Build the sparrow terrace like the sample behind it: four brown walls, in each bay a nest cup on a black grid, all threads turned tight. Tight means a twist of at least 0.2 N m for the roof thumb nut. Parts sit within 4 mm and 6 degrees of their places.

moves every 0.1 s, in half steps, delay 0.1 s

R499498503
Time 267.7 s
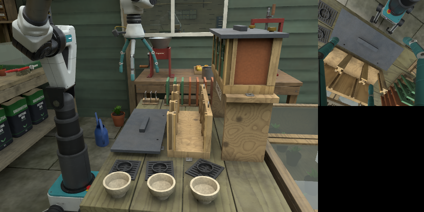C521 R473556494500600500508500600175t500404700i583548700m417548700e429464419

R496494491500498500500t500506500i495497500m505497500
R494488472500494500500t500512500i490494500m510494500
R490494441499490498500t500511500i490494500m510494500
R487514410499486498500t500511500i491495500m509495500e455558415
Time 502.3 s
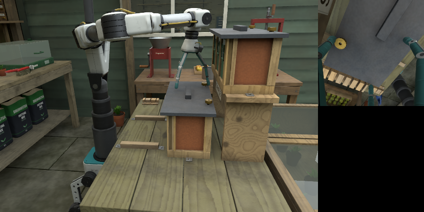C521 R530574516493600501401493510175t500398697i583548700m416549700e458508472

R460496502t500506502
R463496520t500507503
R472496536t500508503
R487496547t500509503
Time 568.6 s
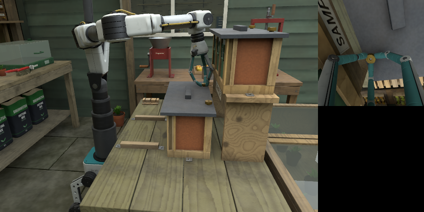C521 R551576515518598502441510580019t500484699i513508698m486508699e458508472

R498498505500512500500
R498498505500512500500
R497498503500514500500
R497498503500514500500
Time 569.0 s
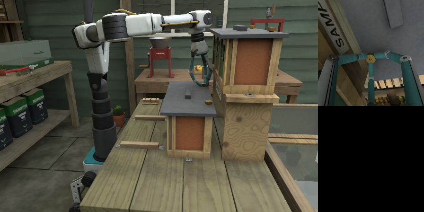C521 R551576515518598501446509583019t500483699i514507698m487508699e459508472

R497498503499514498500
R497498503499514498500
R497498503499514498500i461480479m537476479
R497498503500514500500
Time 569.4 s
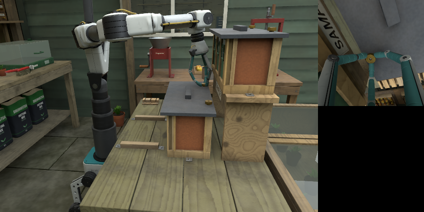C521 R551576515519598499452510587019t500484699i514506698m488509699e459508473

R497498503500514500500
R497498503500514500500i460482479m536474479
R497498503500514500500
R497498503500516500500
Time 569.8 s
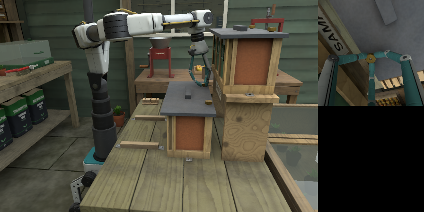C521 R551576515518598498458509590019t500483699i515506698m489510699e459508473

R497498503500516500500i459483480m534473480
R497498503500516500500
R497498503499514498500i458485480m533472480
R497498503499514498500
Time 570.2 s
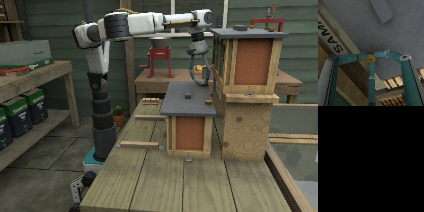C521 R551576515518598497466509593019t500483699i516505698m490510699e460507473

R495498504499514498500i456486479m531470480
R497498503500516500500
R497498503500516500500i456488479m531469480
R497498503500516500500
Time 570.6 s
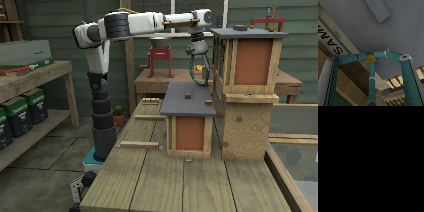C521 R551576515518598496472509596019t500483699i515504698m489510699e460507474

R498498505499516498500m532467479
R500498504499514498500t501531486i458489480
Rt501531486m532466478
R502498504500506500500t501531487i458490481
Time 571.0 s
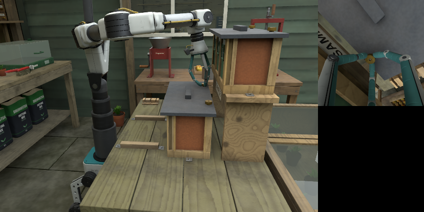C521 R550576515518598494480510598018t500484698i513504698m488511699e461507474

hold
R502496504t501531487i459490481m533465478
hold
hold
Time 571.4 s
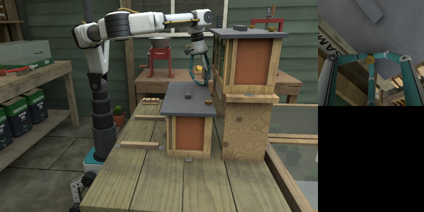C521 R550576515517598494482509598018t500484698i512505698m486510699e461507474

Rt500518494i478493491m521482490
Rt500502500i498499500m502498500
Rt500499500i501500500m499500500
Rt500499500i501501500m499500500
Rt500499499m498500499
Rt500499500i501502500m498501500
Rt500493500i507507500m493503500
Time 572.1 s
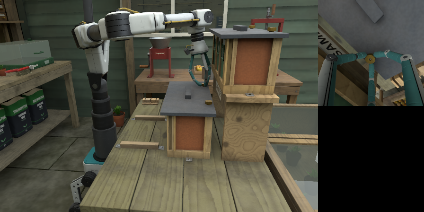C521 R550576515517598494482509598025t500480698i516506698m484511699e461507474

R499498503t500492501i509509501
Rt500495500i509509501
Rt500499500i508507502m498500500
R496498502500494500500i507506502
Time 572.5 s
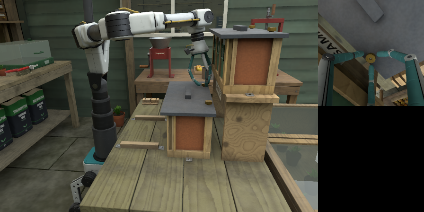C521 R551576515518598494482509598039t500473699i521512698m478514699e461507474

R494496502500478500500i507506503
R494494501500462500500e485502489
R494496501500450500500
R495498498500446500500t500504500i499498501m503498500
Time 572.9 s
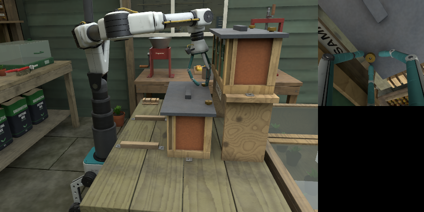C521 R550575515518598496470509595042t500473699i524516699m477513699e460507474

R497500497500444500500i497496500
R499502498500452500500i497495500
R500504500499468498500t500505499i492494498m508495498
R501504502499482498500t500513496i484489494m517490494
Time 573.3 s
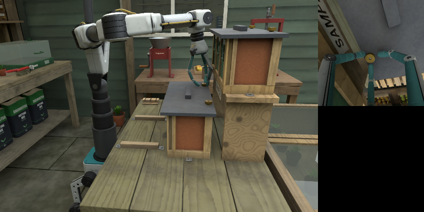C521 R550575515518598501445509583034t500477699i520514699m480511699e459508472

R501502502t500498501i501500501m498501501
Ri507503502m493504502
Rt500495502i507503502m492504502
Rt500504500i499499501m499500500
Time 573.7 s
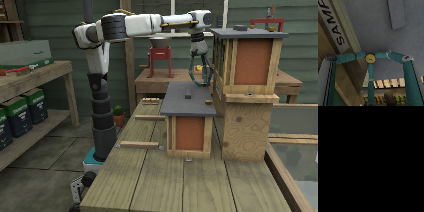C521 R551576515519598502441510580031t500477699i517510698m480512699e458508472

Rm500499500
Rt500505500m501500500
Rt500501500i497498501m500501500
Rt500504499i496497499m506497499
Rt500517494i481488492m521488492
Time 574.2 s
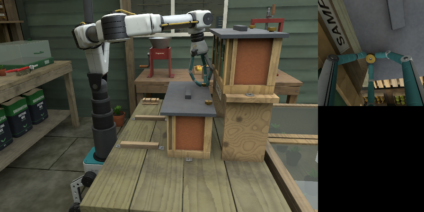C521 R550576515519598502441509580027t500481700i515509699m480512699e458508472

Rt500528488i468481483m534480484
Rt500532486i463477480m534479482
R500498504500502500500
R498496505500506500500t500530488i466476481
R499496507500510500500
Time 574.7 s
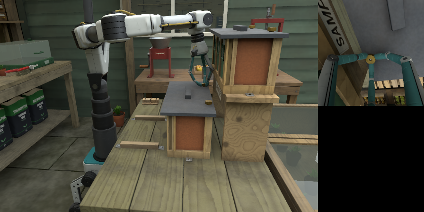C521 R550576515518598502441509580019t500484698i511509698m486510698e458509472

R501496506500512500500m533478482
R500496504500514500500
R500496504500514500500m532477483
R498496505499514498500
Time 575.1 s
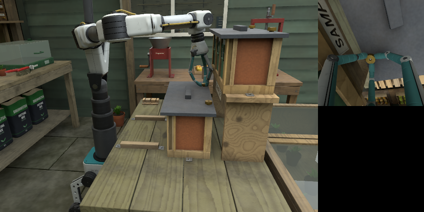C521 R550576515518598501446509583019t500484698i512508698m487510697e459508472

R498496505499514498500
R498498505499514498500m530476483
R500498504500514500500
R500498504500514500500m529475484
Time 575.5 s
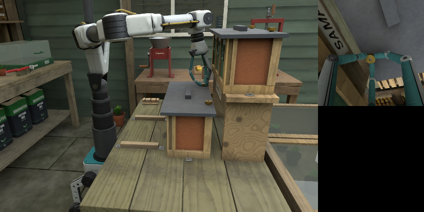C521 R550576515518598500452509587019t500483698i513507698m488510697e459508473

R500496504500514500500
R499496503499516498500i463480481m527474484
R499498503499514498500
R499498503500514500500
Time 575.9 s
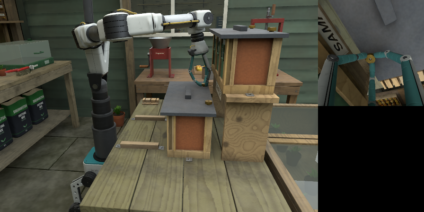C521 R551576515518598498459509591019t500483698i514506698m489511697e460508473

R499498503500514500500m526472484
R499498503500516500500
R499498503499516498500i462482481m525471484
R499498503499516498500
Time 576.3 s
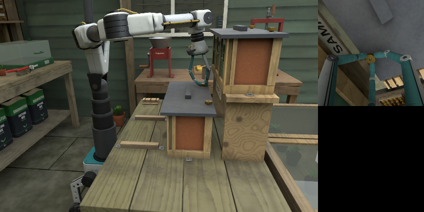C521 R551576515518598497465509593019t500483698i514506698m489511697e460507473

R499498503500514500500m525470484
R499498503500514500500
R499498503500514500500t501531487i461483481m524469484
R499496503500516500500
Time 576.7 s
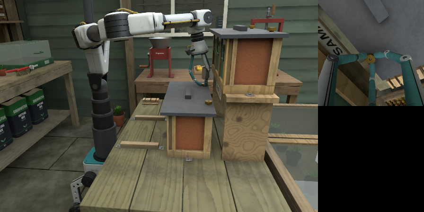C521 R551576515518598496473509596019t500483698i514506698m489511697e460507474

R499496503499516498500t501531487m524468484
R499498503499514498500
Rt501531487i461484481m524467483
Rt501530487i461483481m529475483
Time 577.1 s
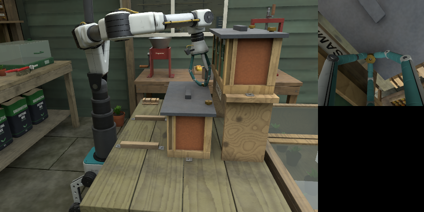C521 R551576515518598494480509597019t500483698i514506698m485505698e461507474

Rt501530487m531477483
R499496503500502500500
Rt501530488i462482481m532478483
hold
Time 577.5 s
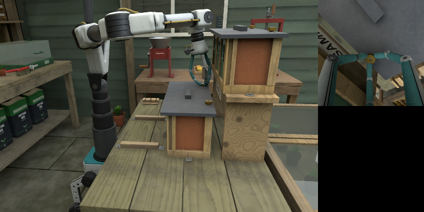C521 R551576515517598494481510598019t500484698i513507698m484504698e461507474

Rt501517494i478489491m518488492
Rt500502500i498499500m502498500
Rt500499500i501500500m499500500
Rt500499500i500501500m498500500
Rt500499499i500501499m498500499
